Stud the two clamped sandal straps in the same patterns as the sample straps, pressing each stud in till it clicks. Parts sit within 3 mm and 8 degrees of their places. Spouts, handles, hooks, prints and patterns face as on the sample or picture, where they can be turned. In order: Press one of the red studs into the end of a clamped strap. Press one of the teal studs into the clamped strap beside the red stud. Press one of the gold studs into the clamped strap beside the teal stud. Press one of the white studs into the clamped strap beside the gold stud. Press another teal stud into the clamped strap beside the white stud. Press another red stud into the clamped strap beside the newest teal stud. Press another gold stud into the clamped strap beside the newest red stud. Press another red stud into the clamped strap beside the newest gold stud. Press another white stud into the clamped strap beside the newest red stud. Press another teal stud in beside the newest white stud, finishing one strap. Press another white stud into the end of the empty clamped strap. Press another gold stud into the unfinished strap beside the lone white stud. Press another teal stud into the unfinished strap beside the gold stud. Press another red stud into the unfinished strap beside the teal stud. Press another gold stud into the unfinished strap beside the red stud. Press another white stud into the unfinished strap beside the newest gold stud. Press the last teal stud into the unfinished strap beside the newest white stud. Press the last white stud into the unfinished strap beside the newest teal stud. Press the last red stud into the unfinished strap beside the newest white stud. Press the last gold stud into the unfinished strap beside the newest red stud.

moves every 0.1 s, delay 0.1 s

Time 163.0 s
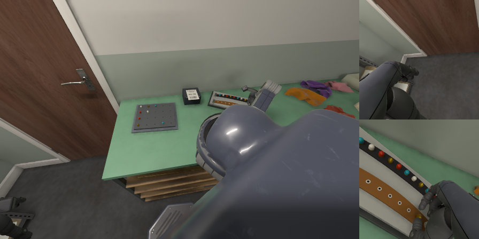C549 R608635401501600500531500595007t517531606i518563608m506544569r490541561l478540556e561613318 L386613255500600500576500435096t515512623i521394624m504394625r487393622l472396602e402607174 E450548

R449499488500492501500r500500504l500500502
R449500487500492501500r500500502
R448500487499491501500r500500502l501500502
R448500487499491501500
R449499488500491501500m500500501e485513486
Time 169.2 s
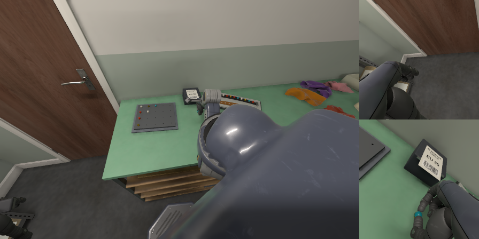C549 R538635387500600500500500600002t517534606i518558608m507544566r490541559l478541553e536631301 L386613255500600500576500435096t515512623i521394624m504394625r487393622l472396602e402607174 E450548

R550499511500510500500r500501499
R550499511500510499500t501504498i501496498m500501499l500500499
R550499512501509499500r499501498
R550500512501509500500t501505498i501495498m500501498l500501498e517491511
R550500511500509500500r500501498
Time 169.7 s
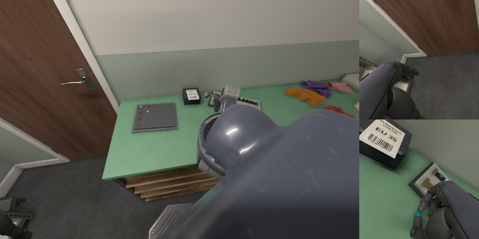C549 R564635394500600500516500599002t518534606i519558608m507545564r490542557l478541552e544627307 L386613255500600500576500435096t515512623i521394624m504394625r487393622l472396602e402607174 E450548

R549499511500509499500t501506497i501494497
R549499512501509499500t501507497m500500499
R549499511501508500500
R549499511500507500500t500508497i501493497
R550499512500507499500
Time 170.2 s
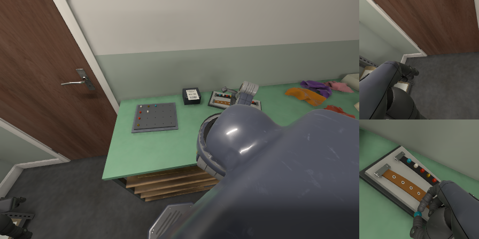C549 R594635401500600499533501595002t518535607i518558608m507545563r490543556l478542551e553619315 L386613255500600500576500435096t515512623i521394624m504394625r487393622l472396602e402607174 E450548

R549499511501507499500
R546501510
R541504509
R529507506
R516509503
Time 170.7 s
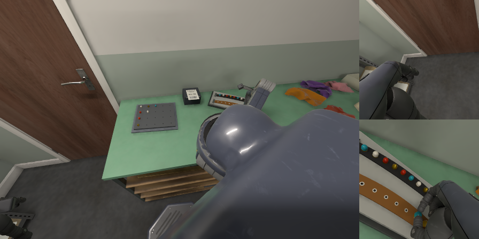C549 R615638406500600500537501593002t517535607i518558608m507545563r490543556l478542551e563608322 L386613255500600500576500435096t515512623i521394624m504394625r487393622l472396602e401607174 E450548

R507506501
Rt501505497i501495497
Rt501503498i501496498m500500501
Rm500500502r500500501l501499501
Rm500499502r500499502
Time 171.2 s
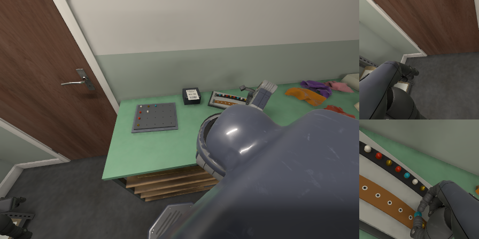C549 R616639407500600500537500593002t518534607i519557608m507545564r490543556l478542551e564607322 L386613255500600500576500435096t515512623i521394624m504394625r487393622l472396602e402607174 E450548

Rm500499502l500499502
R499499499
hold
R499498498
hold
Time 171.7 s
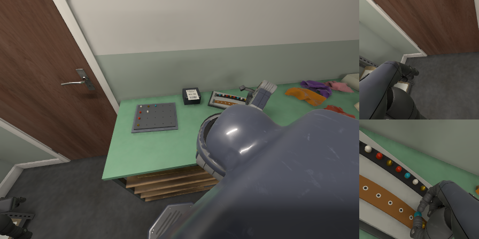C549 R616639406500600500537500593002t518534607i519557608m507544566r490542558l478541553e563608322 L386613255500600500576500435096t515512623i521394624m504394625r487393622l472396602e402607174 E450548

R500499499
hold
R500500500
R500504500
R500506499
R500507499
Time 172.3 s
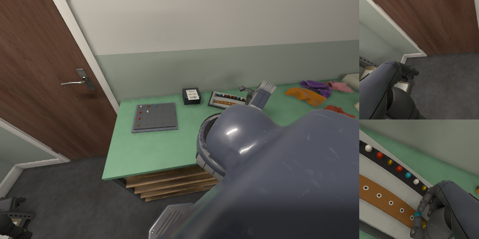C549 R616641407500600500537500593002t518534607i519557608m507544566r490542558l478541553e563608322 L386613255500600500576500435096t515512623i521394624m504394625r487393622l472396602e402607174 E450548

R500505499
R500504499
R500502499
hold
Rl501500500
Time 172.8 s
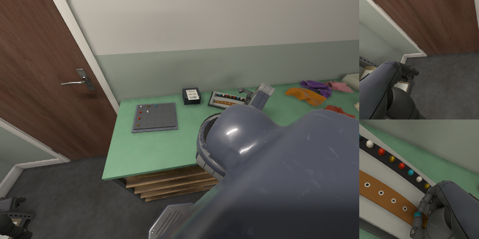C549 R616643407500600500537500593002t518534607i519557608m507544566r490542558l479541553e563608322 L386613255500600500576500435096t515512623i521394624m504394625r487393622l472396602e402607174 E450548

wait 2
R500501499t501507497i501494497
R500502499t501511494i501491494
Rt502513494i502490494m500501499r500501499l500501499
R500502499t502515492i503488492m500501498
R501503499t502517491i503486491r499501498l500501498
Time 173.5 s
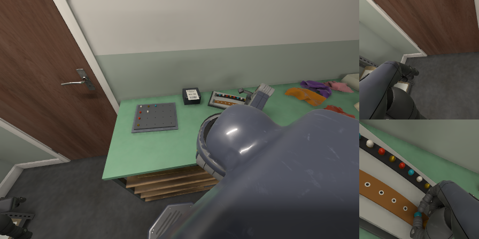C549 R616643407500600500537500593002t518534607i518557608m507545565r490543557l478542552e563609322 L386613256500600500576500435096t515512623i521394624m504394625r487393622l472396602e402607174 E450548

R500504499t503519489i504484489
R500505499t503521487i504482487m500500499
R500507499t503523486i505481486
R500509499
R500511499
R500513499499500501500
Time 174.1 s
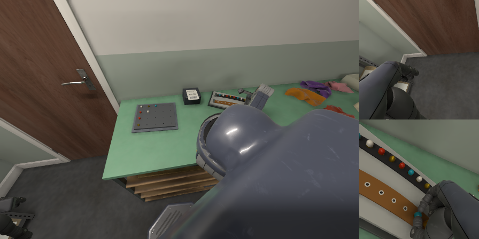C549 R616643408501600501537498593002t518534606i518557608m507545563r490543556l478542551e563609322 L386613256501600500576500435096t515512623i521394624m504394625r487393622l472396602e402607175 E450548

R500516499
R500518499
R500520499
R500522499
R500524499
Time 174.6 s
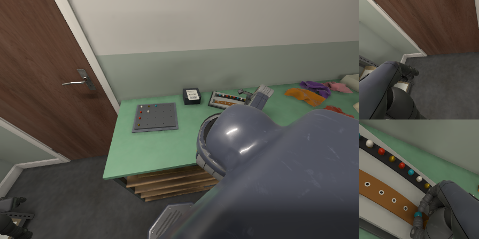C549 R617644408501600502537498593002t517534606i519557607m507545563r490543556l478542551e563609323 L386613256501600500576500435096t515512623i521394624m504394625r487393622l472396602e403607176 E450548

R501525500
R501527500
hold
hold
R500518500t501512494i502489495
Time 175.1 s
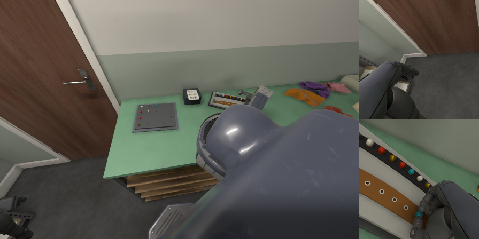C549 R617644409501600503537497593003t518533606i519557606m507545563r490543556l478542551e564609324 L387613257501600500576500435096t515512623i521394624m504394625r487393622l472396602e403607177 E450548

R500510500t500500501i500499500
R500504499t500498500i500501500
R500498499t500497500i500502500
R500489499t500498500e504497499
R497480499
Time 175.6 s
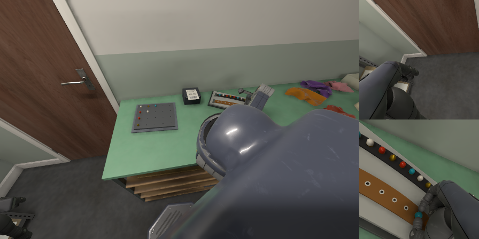C549 R615642407500600500537500593006t517531606i519559606m507545563r490543556l478542551e563608321 L386613255500600500576500435096t515512623i521394624m504394625r487393622l472396602e401607174 E450548

R483477497500498500500t500501500i499502501m500499504r500499502l500499501
R467480496500496500500i499503501m500498507r500500504l501498505
R456488496500495500500t500501501i499502502m500498507r500499503l500499503
R450496496500494500500t500500501i500502501m500500506r500498506l501499505
R449499496500494500500m500501504l501499504
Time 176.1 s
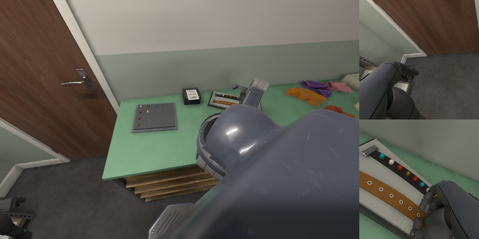C549 R597635406500600500530500595006t517532606i518562608m507543571r490541561l478540555e556615319 L386613255500600500576500435096t515512623i521394624m504394625r487393622l472396602e402607174 E450548

R449499495500493501500m500500502r500499505l501499504
R449499495500493501500m499500502r500500502l500500502
R449500496500493500500r500500502l500500501
R449500496499493500500
R449499496499493501500
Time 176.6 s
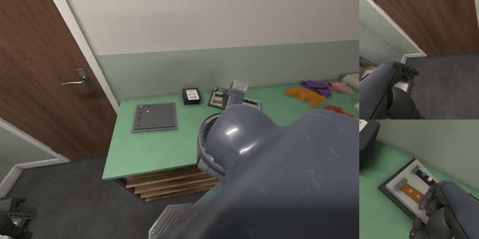C549 R568635404501600500518500598007t517531607i518563608m506543574r490540566l478539559e546623315 L386613255500600500576500435096t515512623i521394624m504394625r487393622l472396602e402607174 E450548

R449499496500492501500e489507494
R449500496500492500500
R449500496500493500500
R449499496500493501500
R449500495500492501500
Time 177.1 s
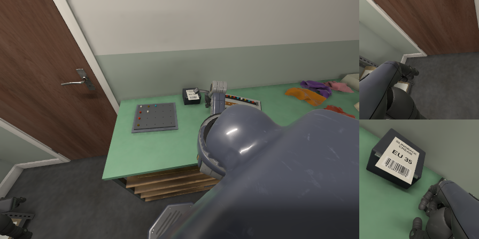C549 R539635402500600500503500600007t517531607i518563608m506543574r490540566l478539559e539626312 L386613255500600500576500435096t515512623i521394624m504394625r487393622l472396602e402607174 E450548

R449500496500492500500
R449499496500492500500
R449499496500492500500
R450499496500493501500
R450499496500493501500
